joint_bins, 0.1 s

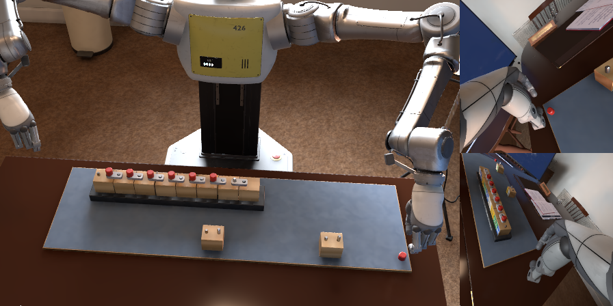R joints 113 103 -106 111 121 -53 -18, 559 -448 182, 0 0 -100, 76 65 0, 16, tips 16 28 123, 17 74 124, 6 47 80, -11 43 71. L joints 97 85 -110 100 76 -34 46, 710 477 85, 5 0 -100, -100 1 -5, 15, tips 16 -29 122, 18 -73 124, 7 -47 80, -11 -44 71. Torso joints 502. Base. Camera 1442 102 1116, -69 -5 -72, -7 100 1

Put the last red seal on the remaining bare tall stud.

128 128 128 128 128 128 128 39 128 128 128 128 128 128 128 128 128 128 128 128 128 128 128 128 128 128 128 36 128 128 128 128 128 128 128 128 128 128 128 128 128 128 128 128
